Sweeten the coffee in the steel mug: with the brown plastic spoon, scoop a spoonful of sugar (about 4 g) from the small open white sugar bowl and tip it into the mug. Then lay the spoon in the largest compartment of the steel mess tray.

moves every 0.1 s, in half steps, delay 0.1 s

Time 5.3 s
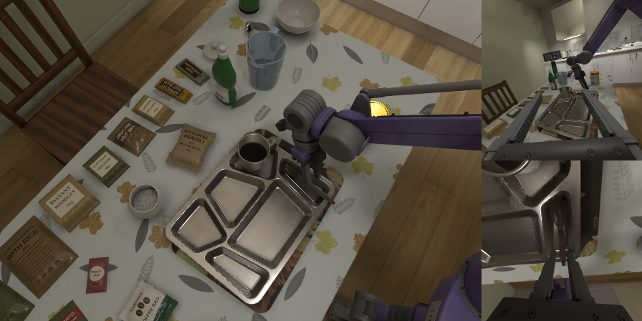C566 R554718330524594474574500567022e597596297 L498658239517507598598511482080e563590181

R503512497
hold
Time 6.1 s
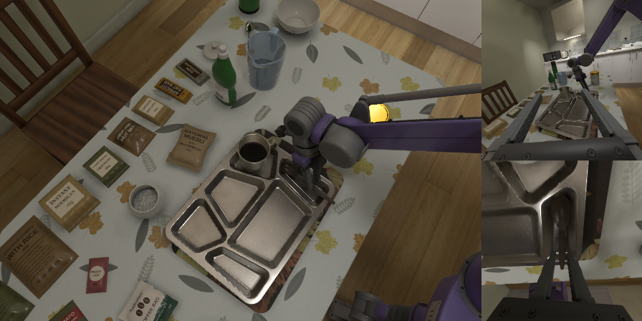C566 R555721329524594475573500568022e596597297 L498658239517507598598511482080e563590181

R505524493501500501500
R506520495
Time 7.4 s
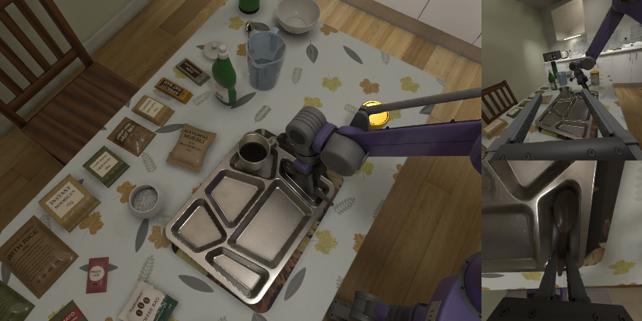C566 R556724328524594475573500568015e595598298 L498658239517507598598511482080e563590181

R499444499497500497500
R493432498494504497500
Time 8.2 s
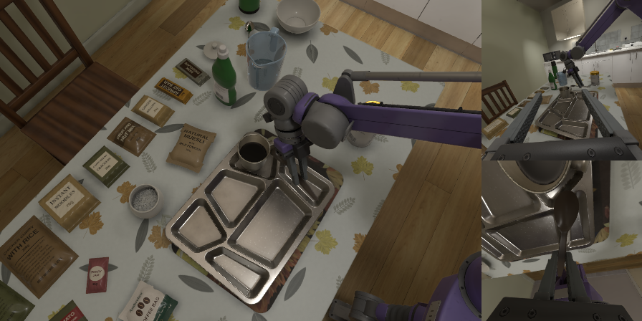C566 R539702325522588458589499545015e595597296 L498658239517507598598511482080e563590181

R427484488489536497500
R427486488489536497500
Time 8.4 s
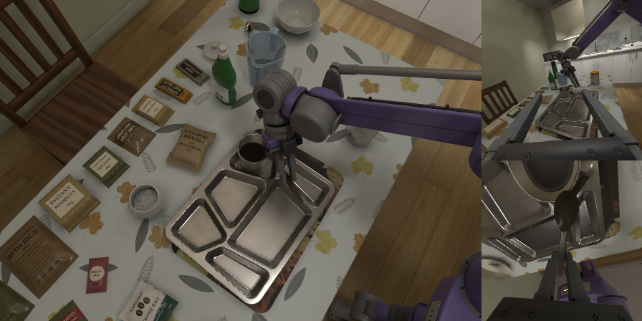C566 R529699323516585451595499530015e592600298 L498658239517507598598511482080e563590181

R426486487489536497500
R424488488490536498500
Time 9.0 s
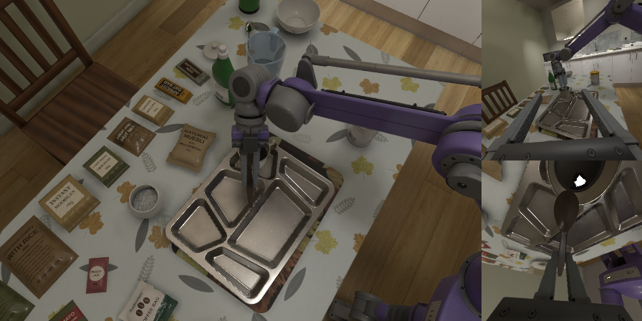C566 R506696320497579439600499493015e586609301 L498658239517507598598511482080e563590181

R424490491489536502500
R424492491489536502500
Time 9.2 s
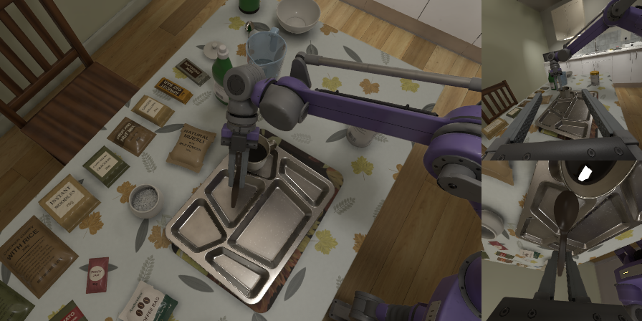C566 R496694318486576436597499477015e584611302 L498658239517507598598511482080e563590181

R422492492490536504500
R422492492490536504500
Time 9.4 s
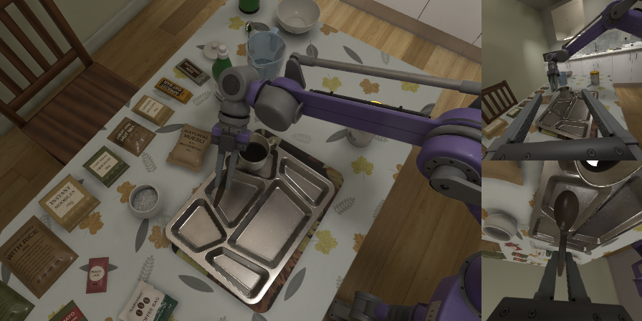C566 R490694318479574435595498468015e583613302 L498658239517507598598511482080e563590181

R422492492488536505500
R422492492490536507500
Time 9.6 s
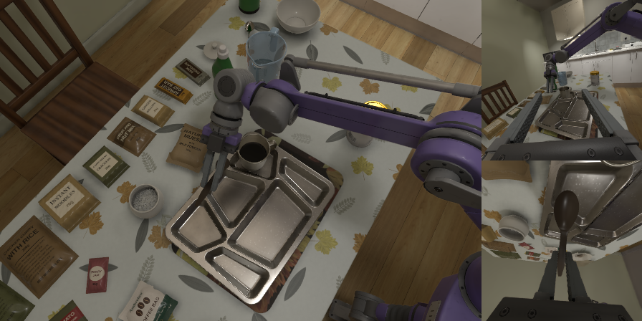C566 R482693317470570436590498456015e581615302 L498658239517507598598511482080e563590181

R422494495491536508500
R422494495491536508500
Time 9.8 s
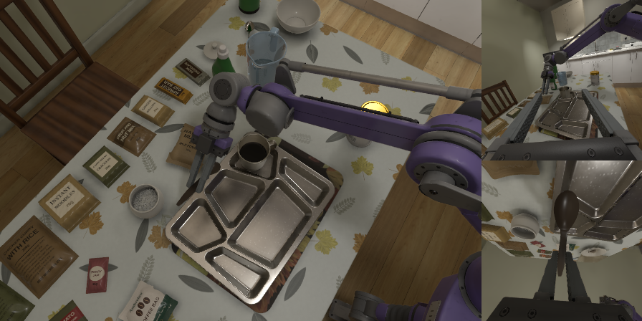C566 R473692316460567438583498444015e580616302 L498658239517507598598511482080e563590181

R422496495491536508500
R422496495491538508500
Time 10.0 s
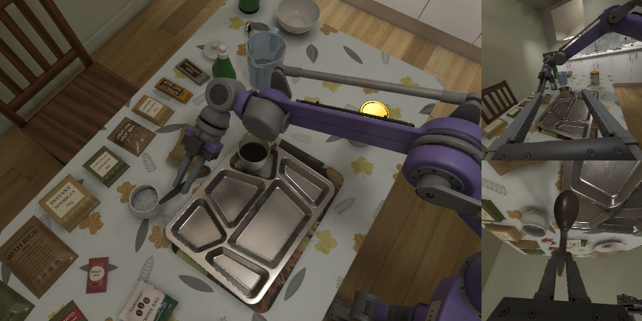C566 R465692315450564442575498434015e579617301 L498658239517507598598511482080e563590181

R424496497492538510500
R424496497492536510500
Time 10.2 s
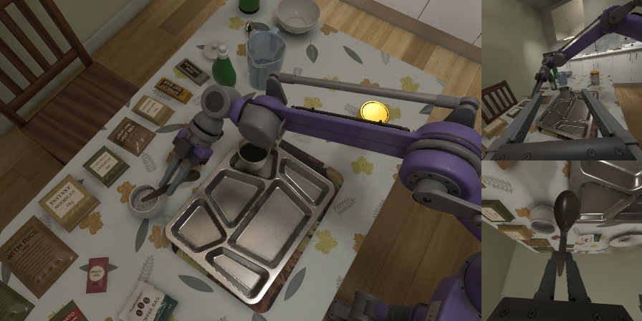C566 R457691315440561447565498424015e578618299 L498658239517507598598511482080e563590181

R425498498492536510500
R424498497494536511500
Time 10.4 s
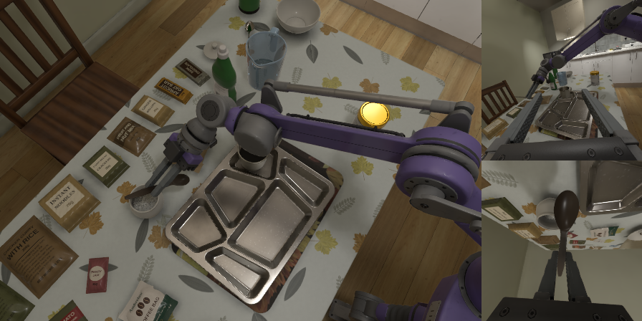C566 R449691314432557454555498416015e576619298 L498658239517507598598511482080e563590181

R426500500497536511500
R429500500497534511500
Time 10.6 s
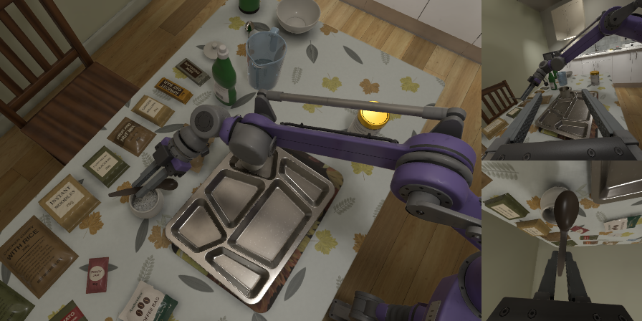C566 R441691314424554462544498410015e574620295 L498658239517507598598511482080e563590181

R438502500495530510500
R445502499497526508500
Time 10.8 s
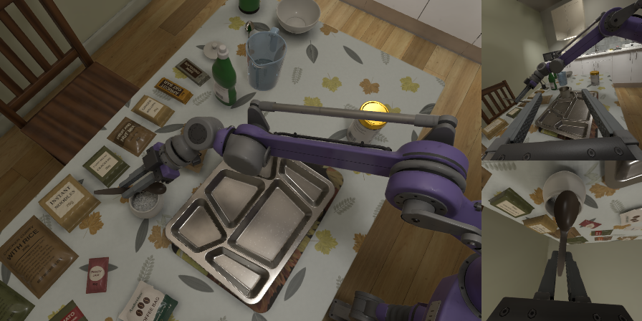C566 R434691314419550470533498406015e572622294 L498658239517507598598511482080e563590181

R453502499498522507500
R462502500500520506500
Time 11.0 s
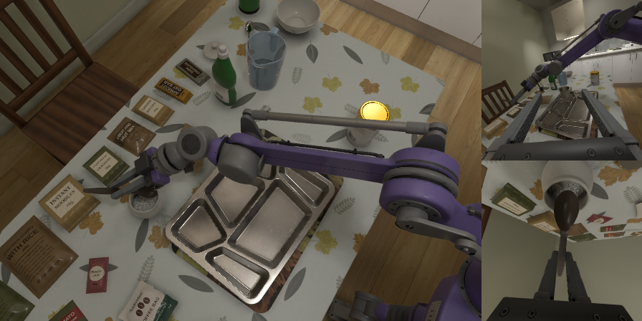C566 R428691314415548477525498403015e570624292 L498658239517507598598511482080e563590181

R476502500500514506500
R484500501500508503500
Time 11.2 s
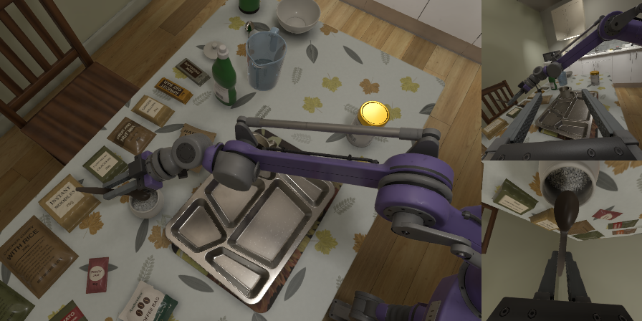C566 R425692314413546482520498402015e569625291 L498658239517507598598511482080e563590181

R493500501
R497500500500502500500
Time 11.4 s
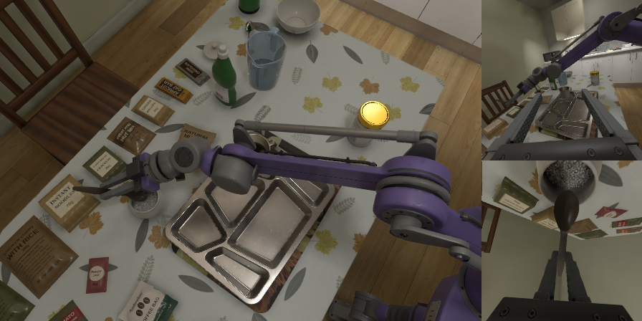C566 R425692314413546483518498402015e569626291 L498658239517507598598511482080e563590181

hold
hold
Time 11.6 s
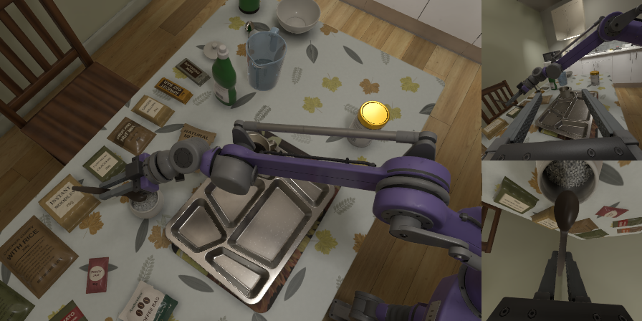C566 R424692314413546483518498402015e569626290 L498658239517507598598511482080e563590181

R503502500500500506500
R507506502498498510500
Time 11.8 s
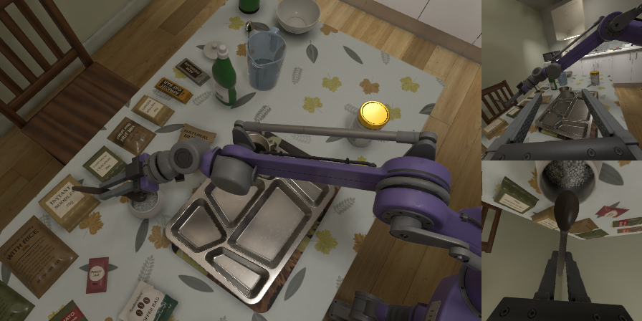C566 R425692314412544483518498402015e569626290 L498658239517507598598511482080e563590181

R513510502496498517500
R515512502496500522500
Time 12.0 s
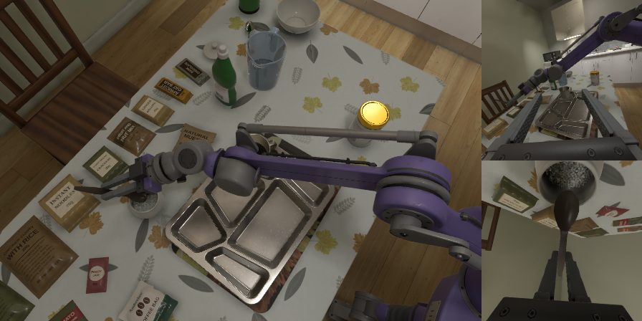C566 R426693314410539482519498402015e569626291 L498658239517507598598511482080e563590181

R515514502496500522500
R513518502496500520500
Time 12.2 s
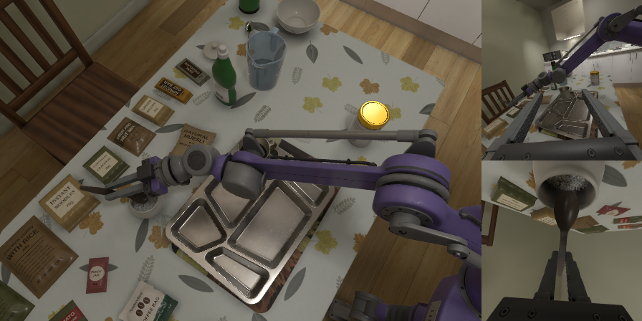C566 R428694314407531482518498402015e569627292 L498658239517507598598511482080e563590181

R508524500496500517500
R504528499498500513500
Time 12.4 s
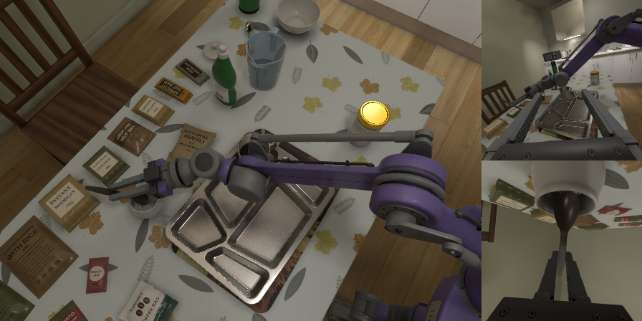C566 R429697314405523482518498402015e568629293 L498658239517507598598511482080e563590181

R500530500500500508500
R497530500498500504500
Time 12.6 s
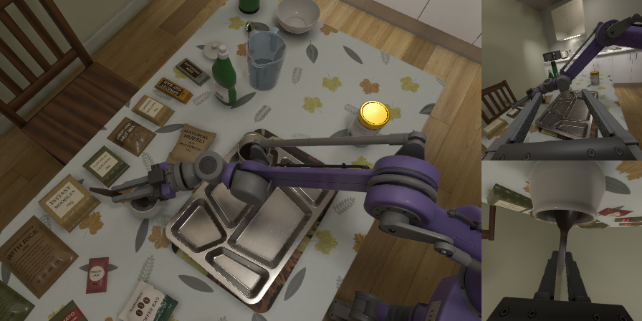C566 R429701314404521482519498402015e567633293 L498658239517507598598511482080e563590181

R497528500500500497500
R497522500500500492500
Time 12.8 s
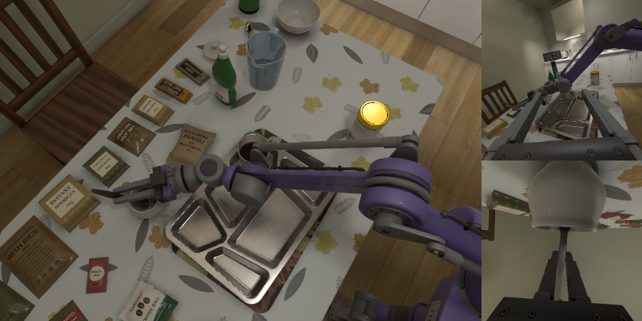C566 R428703315404522482519498402015e567635294 L498658239517507598598511482080e563590181

R499516499503500486500
R500514500504500483500
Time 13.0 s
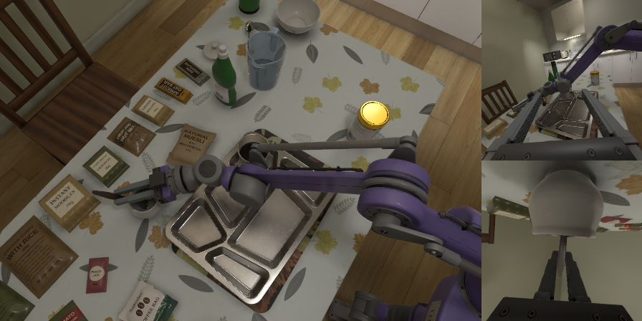C566 R428705314405526482518498402015e567635294 L498658239517507598598511482080e563590181

R500514500504500480500
R500514500502500479500
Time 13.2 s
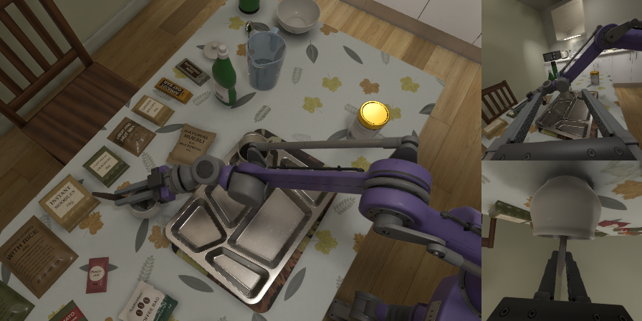C566 R428706314407533482518498402015e567634293 L498658239517507598598511482080e563590181

R500514500504500480500
R501512501504500480500
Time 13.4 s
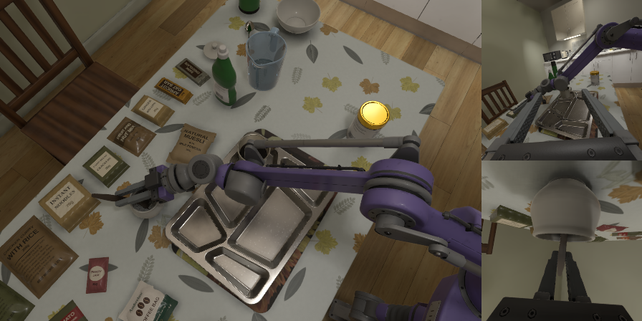C566 R428707314410540482518498402015e567633293 L498658239517507598598511482080e563590181

R501510501502500479500
R500508500504500478500
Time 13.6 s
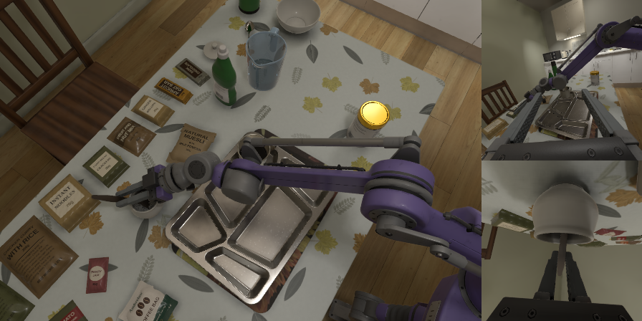C566 R428709315413547483518498402015e567633292 L498658239517507598598511482080e563590181

R499506499505500479500
R497506500504500480500
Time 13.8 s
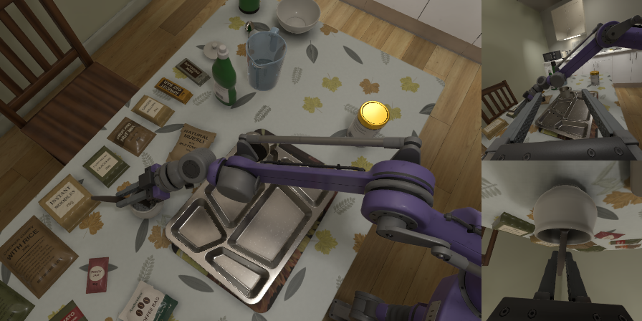C566 R428709314418554484518498402015e567632292 L498658239517507598598511482080e563590181

R497504500504500480500
R497504500504500480500
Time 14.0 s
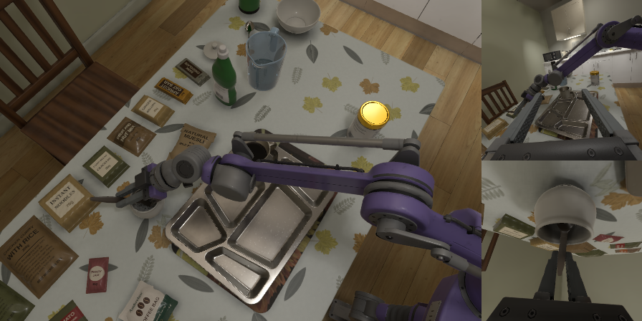C566 R428710314423562485518498402015e566633291 L498658239517507598598511482080e563590181

R496504498504500480500
R496502498504500480500
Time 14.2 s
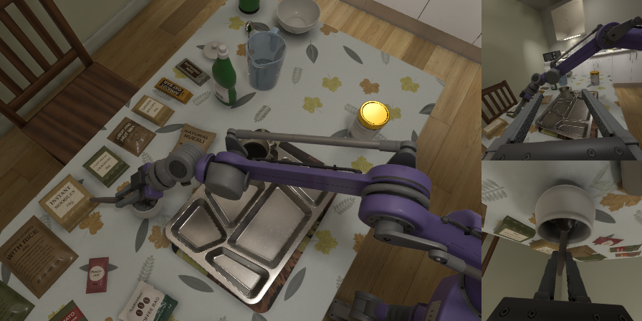C566 R428710314426566485518498402015e566635291 L498658239517507598598511482080e563590181

R493500498504500483500
R492496500502500487500
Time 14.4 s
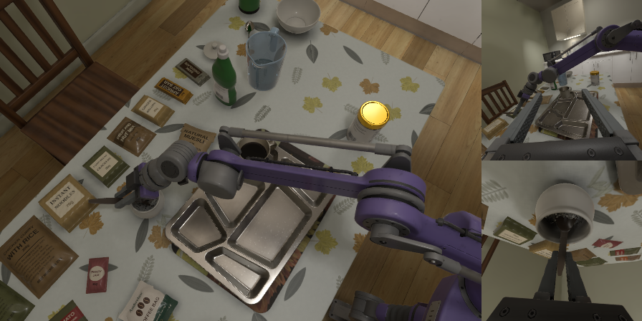C566 R427710314431571486518498402015e564638290 L498658239517507598598511482080e563590181

R492490500500500492500
R492484500
